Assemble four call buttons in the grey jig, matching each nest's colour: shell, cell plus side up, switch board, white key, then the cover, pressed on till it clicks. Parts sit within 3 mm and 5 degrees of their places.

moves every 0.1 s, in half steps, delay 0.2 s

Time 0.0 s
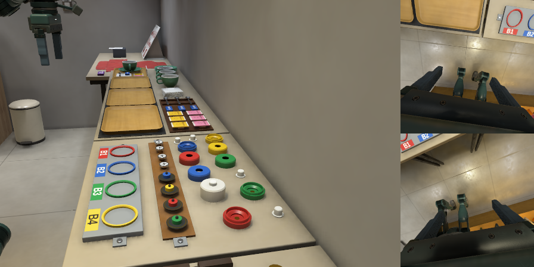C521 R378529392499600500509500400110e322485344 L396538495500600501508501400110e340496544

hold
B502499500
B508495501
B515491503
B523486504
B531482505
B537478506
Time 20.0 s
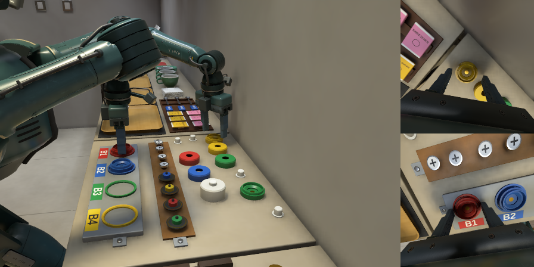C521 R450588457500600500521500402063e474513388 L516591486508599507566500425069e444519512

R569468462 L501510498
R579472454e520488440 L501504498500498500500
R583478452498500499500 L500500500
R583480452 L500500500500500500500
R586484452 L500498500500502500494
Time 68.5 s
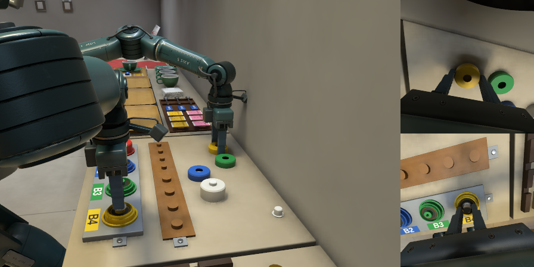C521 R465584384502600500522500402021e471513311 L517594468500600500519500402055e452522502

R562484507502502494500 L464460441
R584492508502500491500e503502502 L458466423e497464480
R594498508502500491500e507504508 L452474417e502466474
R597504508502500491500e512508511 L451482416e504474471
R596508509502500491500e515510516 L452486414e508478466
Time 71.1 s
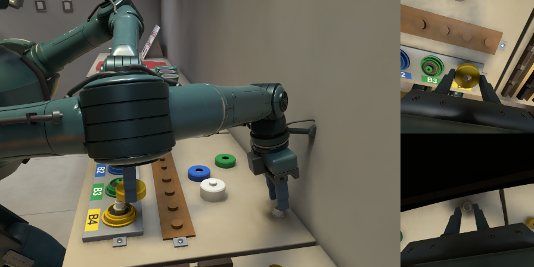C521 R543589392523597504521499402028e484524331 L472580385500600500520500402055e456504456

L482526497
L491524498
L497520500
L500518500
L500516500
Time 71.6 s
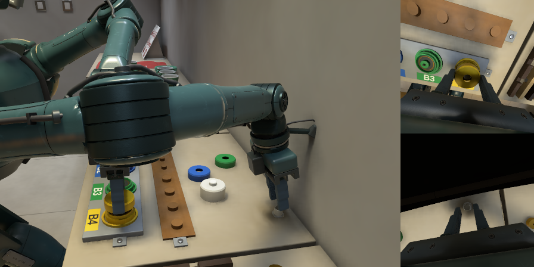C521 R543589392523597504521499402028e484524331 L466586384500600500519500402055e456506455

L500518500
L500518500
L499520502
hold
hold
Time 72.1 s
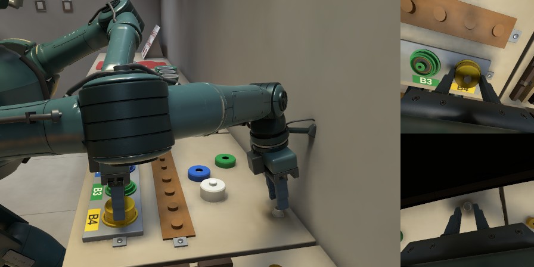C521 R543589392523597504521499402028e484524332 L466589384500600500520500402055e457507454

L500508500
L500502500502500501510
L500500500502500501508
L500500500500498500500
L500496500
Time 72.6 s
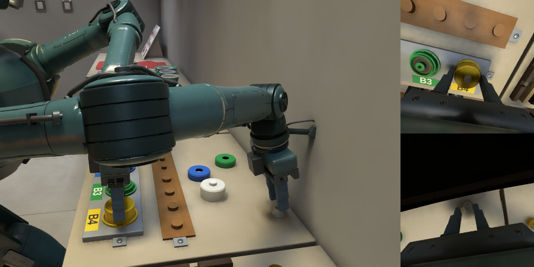C521 R543589392523597504521499402028e484524331 L466589384500600500520500402063e457507454

L500492500500500500500
L500480500
L500466503500500500506
L509448512
L520438523e488472529
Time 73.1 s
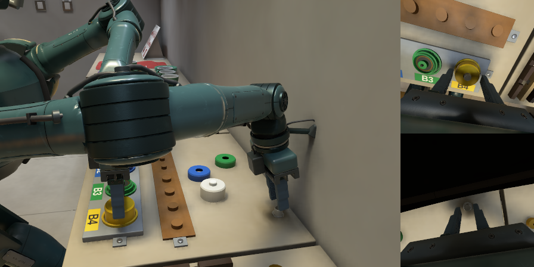C521 R543589392523597504521499402028e484524331 L466584385500600500520500402063e456505455

L538444543e490478543
L553456562e494490558
L561474576e499502564
L564492578e502510561
L565508576e504518555
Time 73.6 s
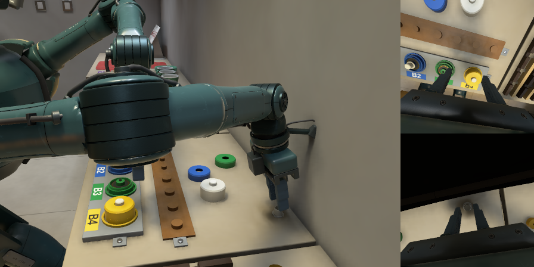C521 R543589392523597504521499402028e484524331 L476571396500600500520500402069e454501465

L567520578500502500500e504522551
L565530576
L560536573
L557546568
L552552561
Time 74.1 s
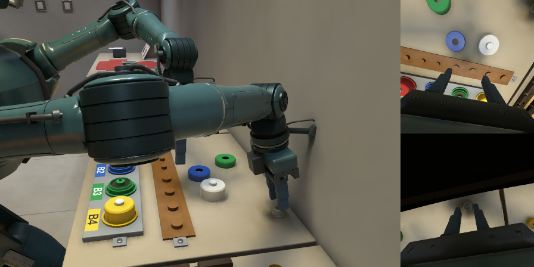C521 R543589392523597504521499402028e484524331 L495577420499600500519500402069e456508482

L536550545
L524542528
L512522511
L503506502
L500500500
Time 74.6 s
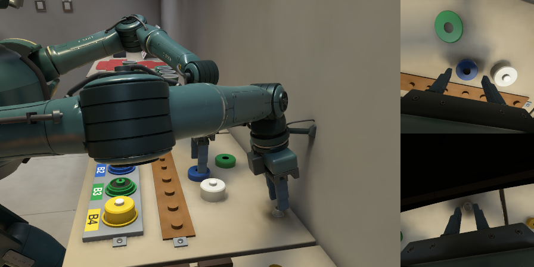C521 R543589392523597504521499402028e484524331 L504589431499600500519500402069e458516487

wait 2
L500514500
L502528501
L502528501
L500520500500500500475
L498512499500498500500
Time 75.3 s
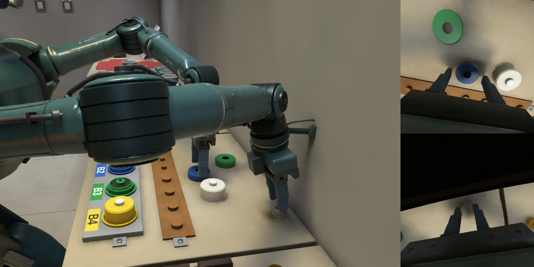C521 R543589392523597504521499402028e484524332 L504593431499600500519501402069e458518487

L500504500e498492496
Le497490498
hold
L500498500
L500494500
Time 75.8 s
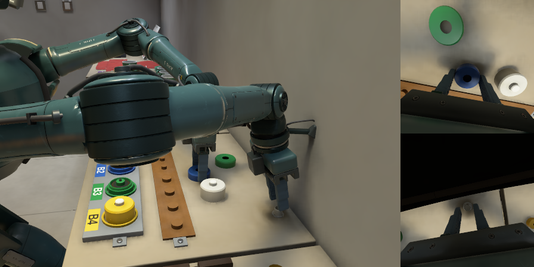C521 R543589392523597504521499402028e484524332 L504595431499600500520501402055e458518486

L494480501
L484468501
L462460504500502500500
L442458507
L427462508
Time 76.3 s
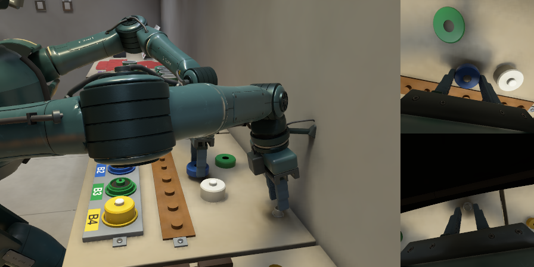C521 R543589392523597504521499402028e484524331 L502589431500600500520500402055e456514489

L417468508
L413474510
L411480508e464468531
L414488508e466470525
L418492509
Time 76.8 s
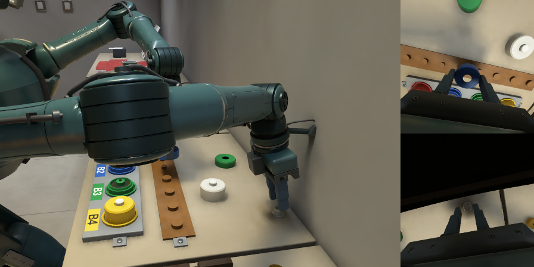C521 R543589392523597504521499402028e484524331 L480580433500600500519500402055e447505499

L432498507
L451504506
L475504504
hold
hold
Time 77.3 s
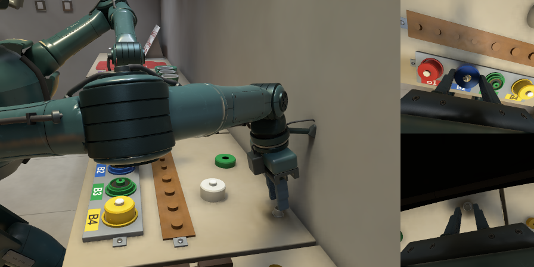C521 R543589392523597504521499402028e484524331 L462579435500600500519500402055e441501504

L501500498
hold
hold
hold
hold
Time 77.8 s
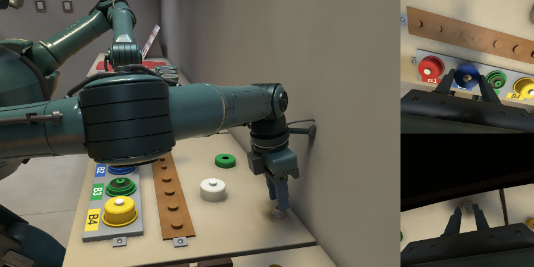C521 R543589392523597504521499402028e484524331 L462579435499600500519500402055e441502504

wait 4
L484510495
L470518493
R499510502 L472524494
R499520502 L484526495
R500524500 L491524498
R500520500500500500484 L497520500
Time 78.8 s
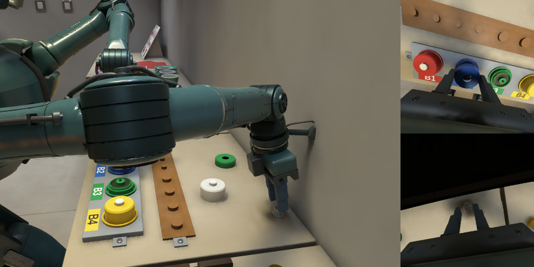C521 R543591392523597504521499402028e485525332 L456584433500600500519500402055e443502502

R500512500 L498516499e504498491
L500516500e504498491
R500500500 L500518500e506504495
L500520500e508508496
R502500501500500500495 Le508510496
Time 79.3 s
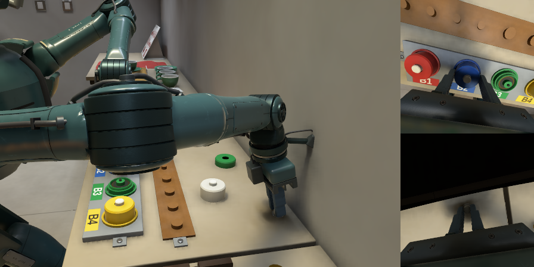C521 R543594392523597504521499402016e485526332 L456588433500600500519500402055e444503501

L500518500500500500500
hold
hold
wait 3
R503502500
hold
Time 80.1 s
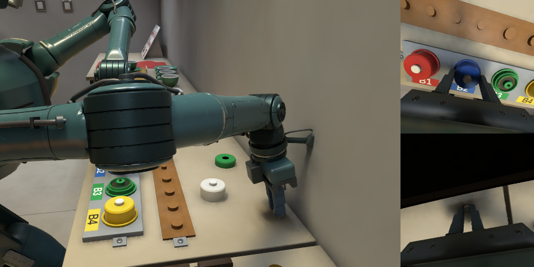C521 R543594392523597504521499402016e485526332 L456589433500600500519500402055e444503501

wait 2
L500510500
L500502500500500500510
R500498500 L500500500500500500508
R498492499 L500500500500498500500
R494478501 L500498500
R482466504 L500494500
R456460509 L500480500
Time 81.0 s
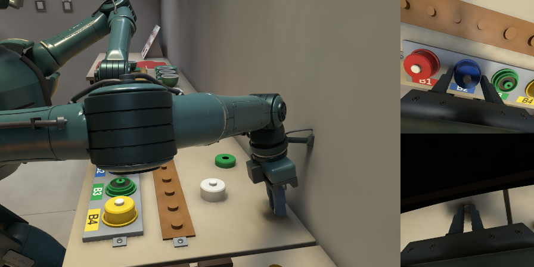C521 R543593392523597504521499402016e485525331 L456589433500600500520500402063e444503501

R429462514 L503466500500500500506
R411468518e482466477 L519450504
R403478520e483466482 L538442509
R400486520e485472486 L566456515
R399490522e489478492 L593478520
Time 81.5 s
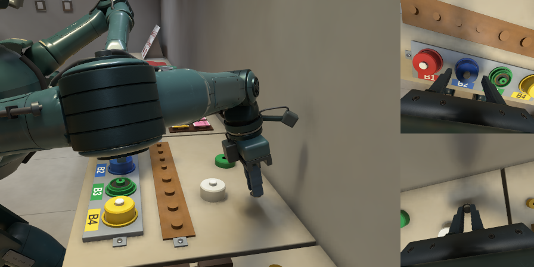C521 R526583396524597504521499402016e481517326 L459579434500600500520500402069e441500503

R399494522e491480498 L603498522
R397496520e493480502 L603510522500502500500
R397498520e496480512 L602520524
R398500523e499478522 L603526522
R399502522e500478530 L602530521
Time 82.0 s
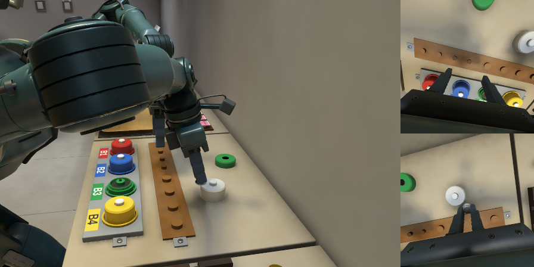C521 R501580400523597504521499402016e478512325 L482576439499600500520500402069e445505502

R400502520e501478536 L599532522
R402504521e502478544 L596536522
R404504521e502478551 L594536521
R424504515e501482546 L575530516500500497500
R444504511e501486536 L554522511
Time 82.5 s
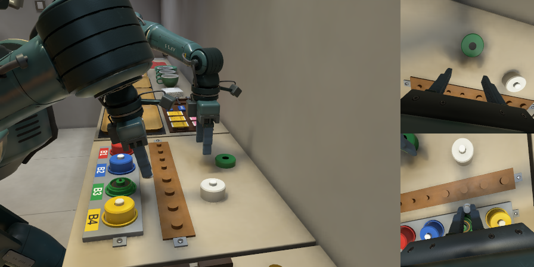C521 R470581407524597504521499402016e478504337 L512585446499600501520501402069e456518492

R470502507 L529512504
hold
hold
hold
hold
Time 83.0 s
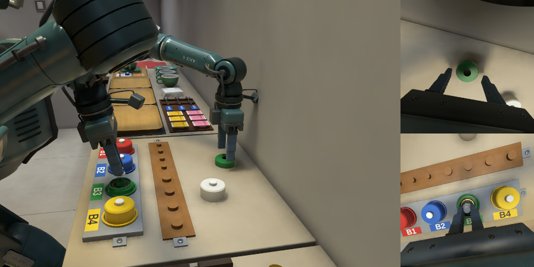C521 R460581408523597504521499402016e478502342 L522589448500600500520501402069e459522488

R500510500 L503514500
R499518502 L503528500
R500518500 L500530500
R500514500 L500522500500500500475
R500510500 L500512500
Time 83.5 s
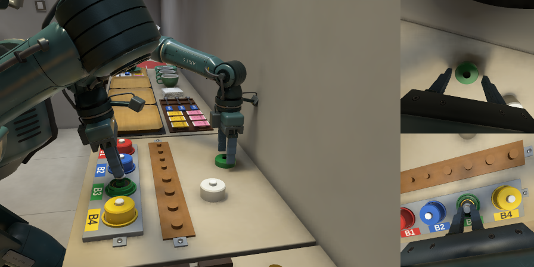C521 R460584409523597504521499402016e479504344 L522593448500600500520500402069e459524488

R500504500500500500510
R500502500500500500506
hold
R500498500 L500498500
R500492500 L500492500
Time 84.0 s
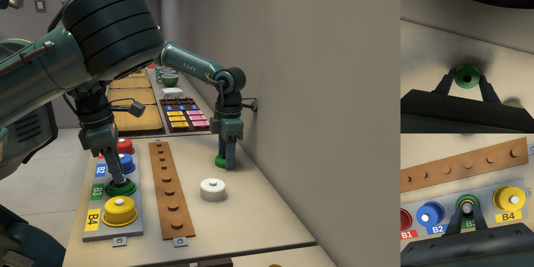C521 R460585409523597504521499402022e479504344 L522595448500600500520500402055e460525488

R500482500 L495480496
R502472497502500501540 L484466491
R510460480499500504540 L465460476
R519452462498500509540 L446462462
R528452446497500510538 L433468452e484460508
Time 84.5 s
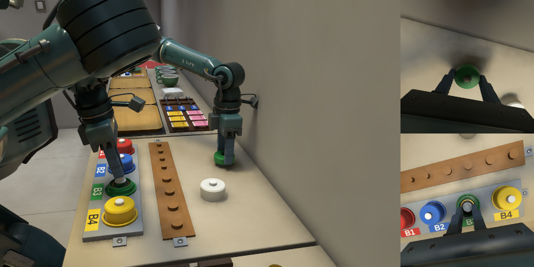C521 R460581408522597505521500402027e478503339 L519589447500600500520500402055e458520490

R532456434497500510500 L427474450e485460504
R535462426497500510500 L424482448500500503500e486468502
R538468423497500510500 L422486447e489472494
R540472423496500512500 L422488447
R539474422496500512500e461528428 L421490446
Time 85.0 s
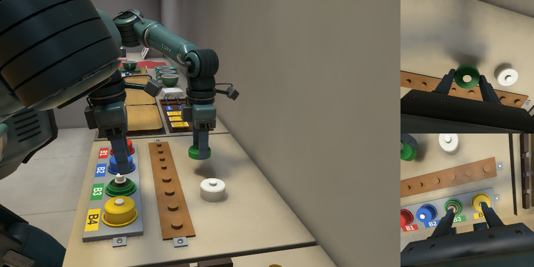C521 R469568391512599503521500402069e470508313 L500582433500600501520501402055e454510490

R539480422497502510500e460526440 L421492446
R538484426497502510500 L422494447
R530488440497500510500 L424496448
R521494456497500508500 L429498452
R512498477 L442500461
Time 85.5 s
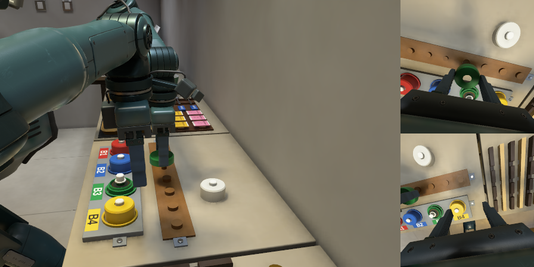C521 R479562370501600501521501402069e460516297 L479580418500600500520500402055e453504485

R505500494 L459500472e498484476
L478500483
hold
hold
hold
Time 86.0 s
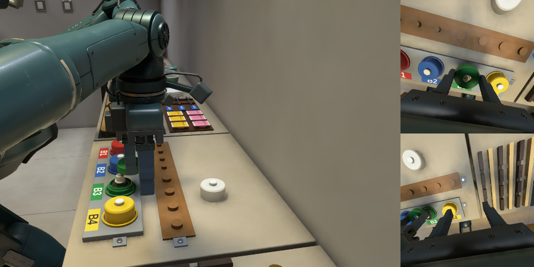C521 R481562366499600500521500402069e459517295 L467579410500600500520500402055e452501480

hold
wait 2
L484508498
L471518496
L474524495
L482524497
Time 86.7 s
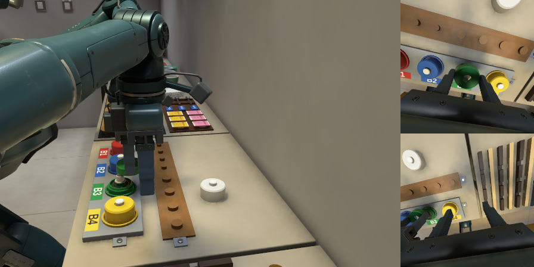C521 R481562366499600500521500402069e459517295 L465581410500600500520500402055e452501479

L490524500
L497520500
L500518500
L500518500
L500518500
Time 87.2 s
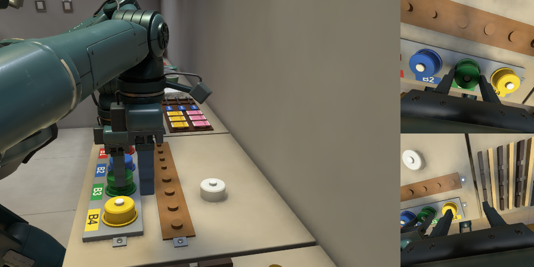C521 R481562366499600500521500402069e459517295 L461586409500600500520500402055e454502478

L500518500
L500520500502500501500
hold
hold
L500510500
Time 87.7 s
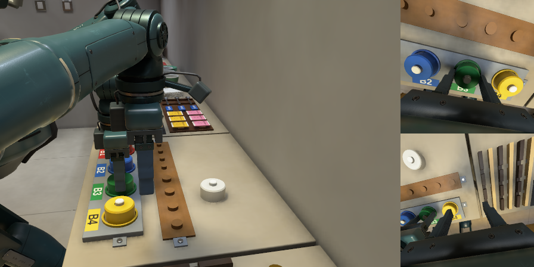C521 R481562366499600500521500402069e459517295 L461589409500600500520500402055e454503477

L500502500500500500510
L500502500500500500508
L502500501
L500496500500498500500
L500492500
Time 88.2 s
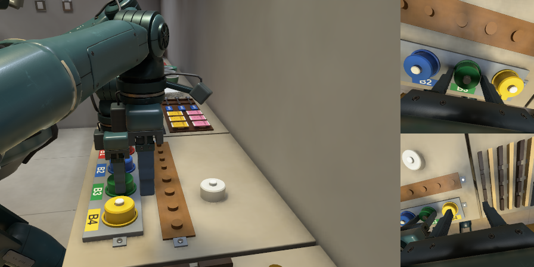C521 R481562366499600500521500402069e459517295 L461589409500600500520500402063e454504478

L500482500
L500468503500500500506
L499452512e481476518
L499438524e473472532
L499434544500502500500e465474554
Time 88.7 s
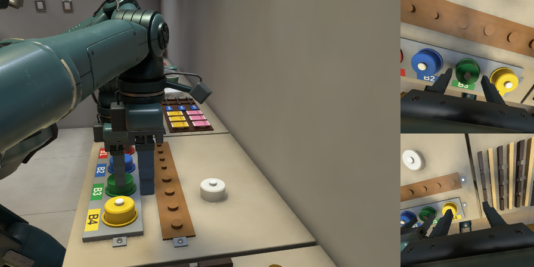C521 R481562366499600500521500402069e459517295 L461582410500600500521500402069e452500480

L496438565
L497446578
L499458584
L498468586e451504578
L498476583e449506572
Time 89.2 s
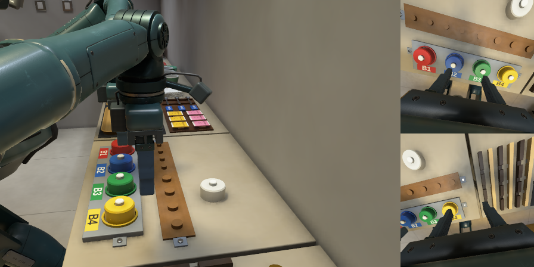C521 R481562366499600500521500402069e459517295 L461566428500600500520500402069e441497499

L497484570e457510558
L499492552
L500498527
L500500507
hold
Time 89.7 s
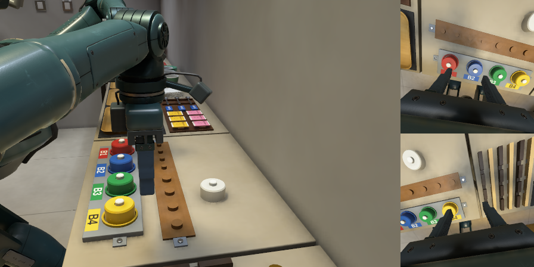C521 R481562366499600500521500402069e459517295 L460562445500600500520500402069e430499513

hold
hold
hold
hold
hold
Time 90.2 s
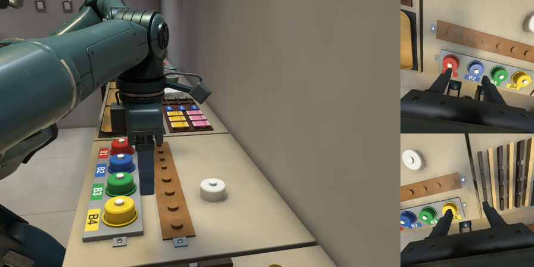C521 R481562366499600500521500402069e459517295 L460562444500600500520500402069e431499513

hold
hold
hold
hold
hold
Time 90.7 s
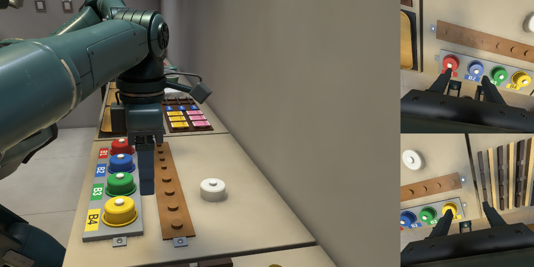C521 R481562366499600500521500402069e459517295 L460562444500600500520500402069e431499513

done
